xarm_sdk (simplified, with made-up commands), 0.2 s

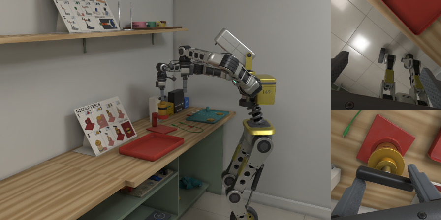R 577 -182 243, -1 0 -100, -4 100 0, 66. L 427 232 386, 0 0 -100, 0 -100 0, 110. Base. Camera 455 2168 757, 4 -97 -25, -100 -4 -1
right.set_servo_cartesian([577.2, -182.0, 242.6, -179.8, -0.5, -177.6])
right.set_gripper_position(510)
left.set_servo_cartesian([427.4, 231.9, 385.6, -180.0, 0.0, 0.1])
left.set_gripper_position(850)
base.move(0.0, 0.0, 0.0)

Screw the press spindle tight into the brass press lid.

right.set_servo_cartesian([578.3, -182.1, 242.6, -179.8, -0.5, -181.1])
right.set_gripper_position(507)
left.set_servo_cartesian([427.6, 232.0, 385.5, -180.0, 0.0, 0.1])
